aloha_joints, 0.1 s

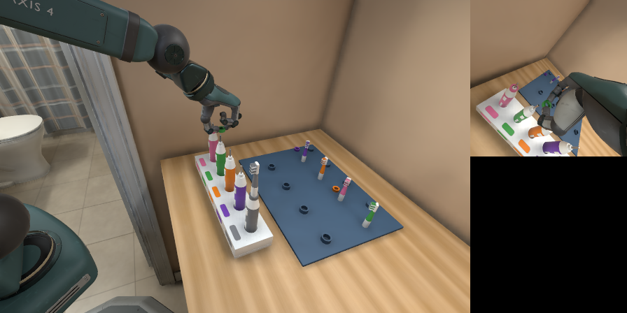R joints 28 -5 120 28 3, 474 -197 182, 2 2 -100, 87 -50 0, 6, tips 18 32 107, 18 60 108, 7 45 65. Torso joints 516. Base. Camera 53 -459 485, 70 38 -61, 49 -87 2
[0.481, -0.095, 2.093, 0.493, 0.050, 0.06, 0.018, 0.032, 0.107, 0.018, 0.060, 0.108, 0.007, 0.045, 0.065, 0.516, 0.000, 0.000, 0.000]

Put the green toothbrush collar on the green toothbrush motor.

[0.461, -0.089, 2.107, 0.475, 0.067, 0.00, 0.018, 0.034, 0.105, 0.019, 0.055, 0.106, 0.007, 0.045, 0.065, 0.516, 0.000, 0.000, 0.000]
